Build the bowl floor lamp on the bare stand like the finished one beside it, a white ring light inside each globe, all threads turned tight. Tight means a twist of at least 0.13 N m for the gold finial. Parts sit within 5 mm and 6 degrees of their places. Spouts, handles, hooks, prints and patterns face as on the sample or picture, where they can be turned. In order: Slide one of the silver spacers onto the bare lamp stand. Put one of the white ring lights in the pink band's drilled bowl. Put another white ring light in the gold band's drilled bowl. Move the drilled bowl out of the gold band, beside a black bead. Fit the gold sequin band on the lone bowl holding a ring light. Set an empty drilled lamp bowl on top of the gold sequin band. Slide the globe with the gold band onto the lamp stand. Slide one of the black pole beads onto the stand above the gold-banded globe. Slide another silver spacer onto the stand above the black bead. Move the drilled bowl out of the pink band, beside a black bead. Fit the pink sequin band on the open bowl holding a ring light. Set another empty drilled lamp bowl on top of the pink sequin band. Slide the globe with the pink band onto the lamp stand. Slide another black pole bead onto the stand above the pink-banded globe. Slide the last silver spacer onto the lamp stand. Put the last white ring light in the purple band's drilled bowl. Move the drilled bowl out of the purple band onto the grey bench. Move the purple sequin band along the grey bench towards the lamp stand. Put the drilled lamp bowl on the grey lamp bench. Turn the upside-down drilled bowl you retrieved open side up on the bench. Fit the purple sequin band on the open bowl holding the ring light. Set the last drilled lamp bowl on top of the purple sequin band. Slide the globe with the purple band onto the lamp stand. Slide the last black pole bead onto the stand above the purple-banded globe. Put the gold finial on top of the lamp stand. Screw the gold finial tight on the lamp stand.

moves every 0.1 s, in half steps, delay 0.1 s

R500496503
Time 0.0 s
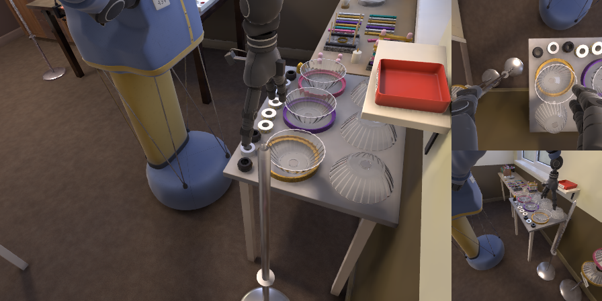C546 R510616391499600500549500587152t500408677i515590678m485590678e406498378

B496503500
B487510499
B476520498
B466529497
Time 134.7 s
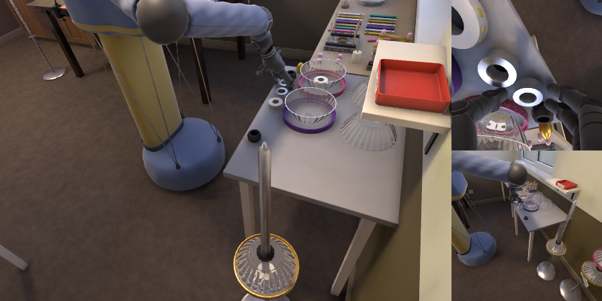C546 R543683525538590522451500587066t500455676i515544678m485543678e455561422

Rt500505500i500495500m500495500
hold
R500500503
Rt500505500i500495500m500495500
Ri500495500m500495500
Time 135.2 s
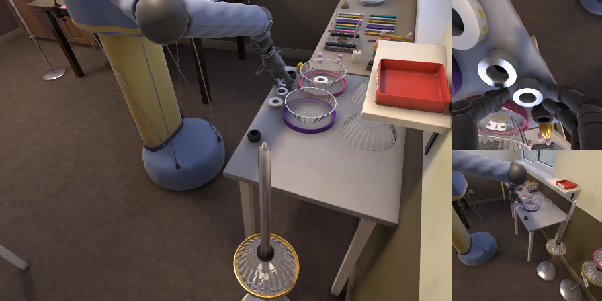C546 R543683525538590522451499587058t500459676i515541678m485539678e455562422

Rt500504500i500495500
Rt500504500i500495500m500495500
R499500501499500499500t500504500i500495500m500496500
Rt500504500i500495500m500496500
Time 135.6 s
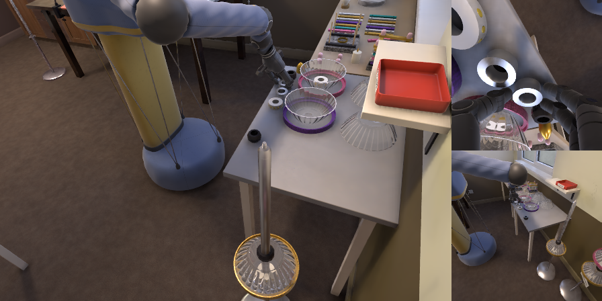C546 R543683525538590522451499587050t500464676i515538678m485534678e455562422

Rt500499500i500495500m500501500
Ri500495500
Ri500495500
Ri500495500
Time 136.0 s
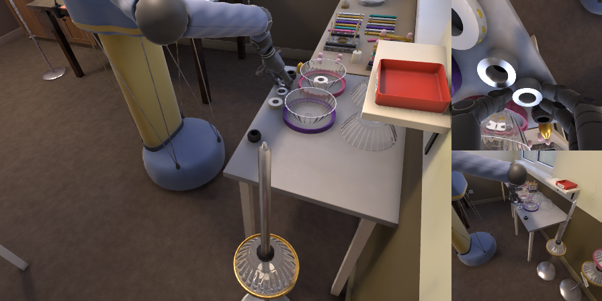C546 R542683525538590522451500587048t500464676i515534678m485534678e455562422

Ri500495500
Ri500495500
R501500501i500495500
Ri500499500
Rt500506499i500496499m500496499
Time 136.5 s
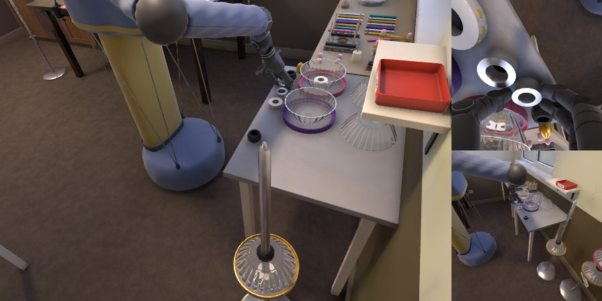C546 R542683525538590522451499587047t500463676i515531678m485534678e455562422

Rt500512497i500492498m500491498
Rt500515496i500488497m500489497
Rm500490498
Rt500513497i500487497m500489498
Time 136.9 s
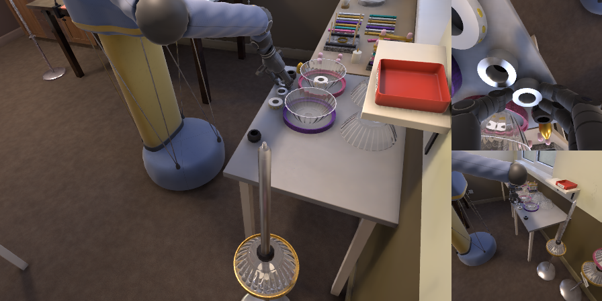C546 R543683525538590522451500587043t500466676i515530678m485532677e455562422

hold
hold
R499486501e500490500
R499474501e499480496
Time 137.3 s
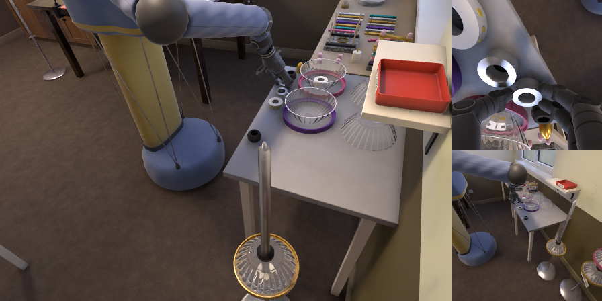C546 R543683525538590522451500587042t500466676i515530678m485532678e455562422

R500462503e498476494
R499454501e495472491
R498448491500502500500e488470489
R493448480500504500500e477466480
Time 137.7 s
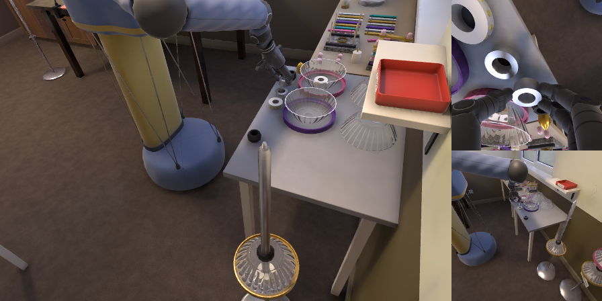C546 R542676525538590521451500587042t500466676i515529678m485531678e455556421

R490440458500506500500
R484434437500506500500
R481430424500506500500
R477434416500508500500e423452456
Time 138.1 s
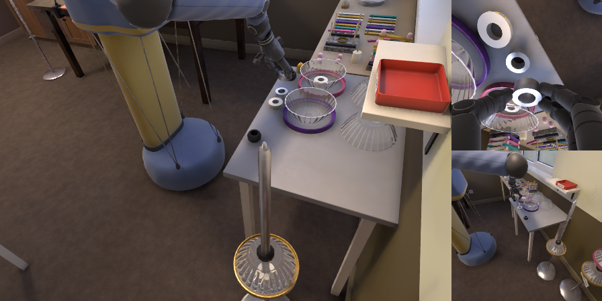C546 R540664516539590520454500589042t500466676i515529678m485531678e447548416

R477436416499510501500
R478438415499512501500
R477440414500512500500
R477442411500512500500e418466471
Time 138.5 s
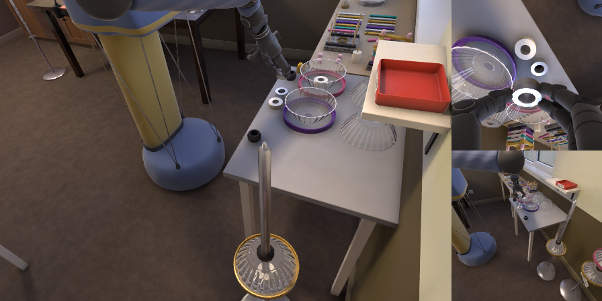C546 R536650497541590517461500592042t500466676i515529678m485531678e431538407

R477444411499512501500e422464475
R479442412499512501500e422470478
R479444412500512500500e419474481
R476444412500514500500
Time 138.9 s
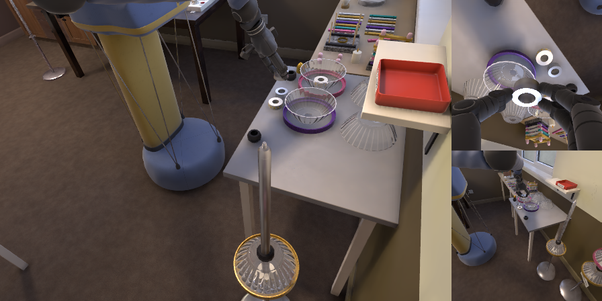C546 R531638477542590514469500595042t500466676i515529678m485531678e413531402

R476444412499514501500
R477444408499514501500
R477446408499514501500
R476446409500516500500e434484494
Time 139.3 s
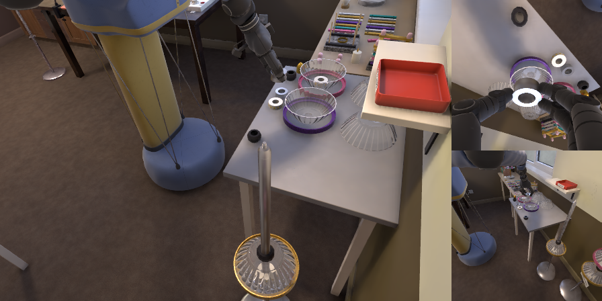C546 R526627458543590510479500598042t500466676i515529678m485531678e397526399

R476446409500516500500e435482496
R476446409499514501500e438488496
R477446411499514501500e445492498
R479446409499516501500e452490500
